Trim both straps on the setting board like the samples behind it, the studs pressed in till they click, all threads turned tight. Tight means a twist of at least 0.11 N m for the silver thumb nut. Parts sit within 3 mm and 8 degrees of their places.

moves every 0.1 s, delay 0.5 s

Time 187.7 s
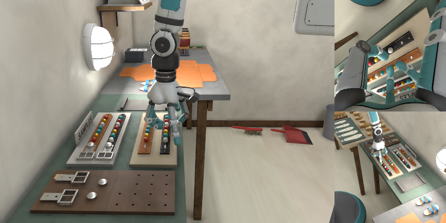C523 R498594440500600500400500503022t500481633i609465633m511515633r489515633l388463629e527434435

Rm507509497r493509497
hold
hold
R491499492500496500500t500502500i504498496m500499500r501499500
R480499483500491500500t500511500m497496500r503496500
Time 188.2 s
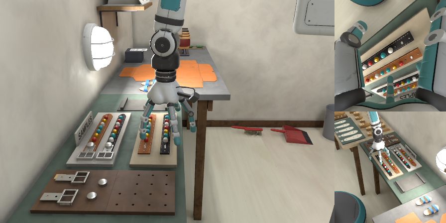C523 R498594440500600500400500503149t500415648i609465633m548566649r452566649l388463629e527434435

R474500478500483500500t500513500m495494500r505494500
R473500477500476500500t500511500m494492500r506492500
R472500477500473500500t500507500m494492500r506492500
R472499478500473501500t500506500m494491500r506491500
R473499478500473501500m494491500r506491500
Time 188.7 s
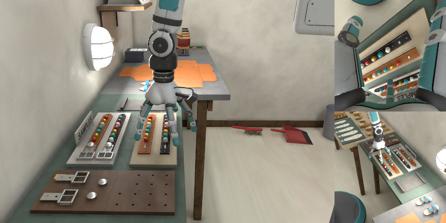C523 R494594436500600500400500497158t500413647i610464632m552571647r449571647l388463629e526435432

R473499477500473500500t500505500m494491500r507491500
R473500477500473500500t500505500m493491500r507491500
R473500478500473500500t500506500m493491500r507491500
R473499478500473501500t500507500m493491500r507491500
R473499478500473501500t500508500m493491500r507490500
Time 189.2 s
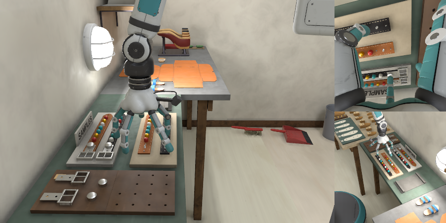C523 R480595425500600500411500455131t500427647i611464631m544560647r457560647l388463629e523439425

R473500477500473500500t500508500m493491500r507490500
R473500477500473500500t500508500m493491500r507490500
R473499477499473501500t500508500m493490500r507490500
R473499478499474501500t500509500m493490500r507490500
R473499478500480500500t500510500m497495500r503495500
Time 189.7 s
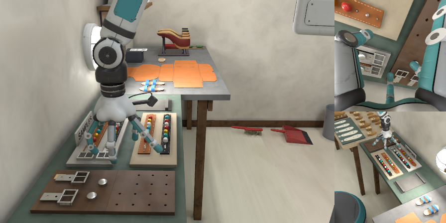C523 R465595412500600500444500417103t500436647i611464631m534547647r467546647l388463629e521446417

R475499479500487500500t500511500m497495500r503495500
R485499487500493501500t500511500m498497500
Rt500508500m499499500r501499500
Rt500506498i501500499m495494498r504495498l501501501
Rt500501500i502500498m499499500r501500500l499500500
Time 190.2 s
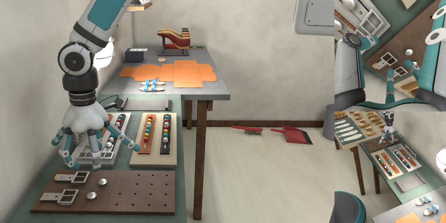C523 R450595400500600500490500400072t500448647i611464631m524533647r477532647l388463629e519456410

Rt500501500m499499500r501500500
Rt500508498i501500499m497495498r503495498l502501502
R502503500500501500500t500502500i502499497m501501500r499501500l501500500
R503511499500502500500t500501500i504498496l498499498
R504515499i504498496
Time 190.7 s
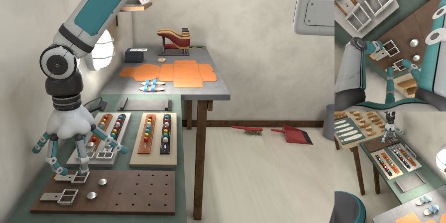C523 R444595395500600500499500400056t500462646i611464631m521528646r480528646l388464630e518463407

R503513499t500499501i503499497
R502509500l498500498
R502507500i502500498
R501504501i503499497
hold
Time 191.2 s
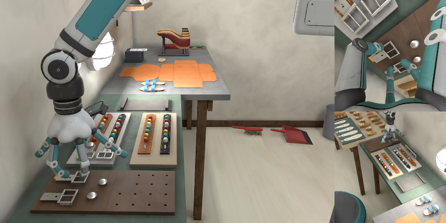C523 R445599395500600500498500400054t500465646i610464632m521528646r480528646l390464632e518465407

R501500501500501500500
R501499500
hold
Rt500504500i501500499m498498500r502498500
Rt500508500m496495500r504495500
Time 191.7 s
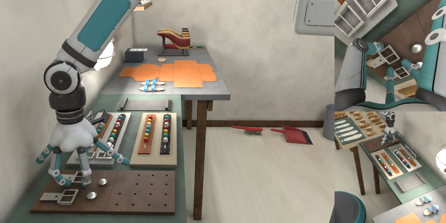C523 R445604395500600500497500400056t500464647i611464631m521529646r479529646l387464629e518469407

Rt500510500m494492500r506492500
Rt500506500m494491500r506491500
Rt500501500m500499500r501499500
Rt500506497i501499499m498496498r501497498l502500502
Rt500510496m496495497r503495497l504501504
Ri499500500m496494497l505501505
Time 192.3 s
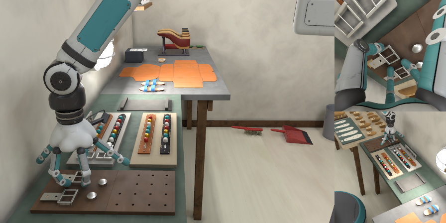C523 R445604395500600500497500400051t500467647i611464631m520527647r480527646l387464629e518470407

R502501501t500508498i498501501m496494498r504494498l503501503
R502502500t500508497i498501502r505493497
R502503500t500509496i496502503m495493497l501500501
Rt500510495i496501504m494492496r506492496
R502502501
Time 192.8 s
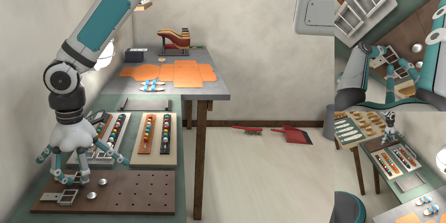C523 R445603395500600500497500400037t500475645i611464631m516522646r484522646l388464630e518470407

R502500501t500512495i497501502m494491496r507491496
R502497500t500513494i500500499m493490495r507490495l501501501
R502494500
R503488501t500514493i498501501m492489494r508489494l501501501
R504483502500502500500
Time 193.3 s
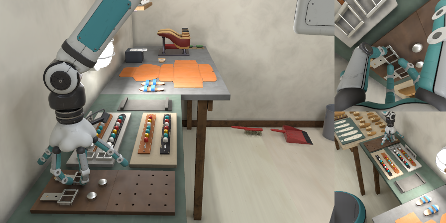C523 R445603395500600500497500400037t500476646i607465635m516522646r484522646l391465633e518470407

R507482504500508500500t500516492m491488493r509487493l501500501
R512485508500515500500
R516489511500520500500t500517491i498501502m490486492r510486492
R518493512499522500500t500518490l501500501
R519496512499524500500t500519489i498501502m489485491r510485491
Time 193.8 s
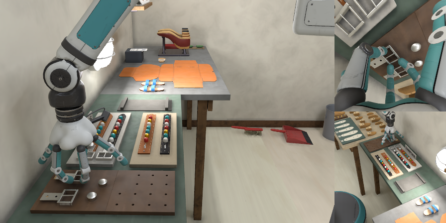C523 R445601395500600500497500400037t500476646i605466635m516522646r484522647l393465634e518467407

R519498512500524500500
R519499512500524500500t500520488i498500501m488484490r511484490l501500501
R520499512500524500500
R520499512500524500500t500522487i498500501m487483489r512482489
R520499512500524499500
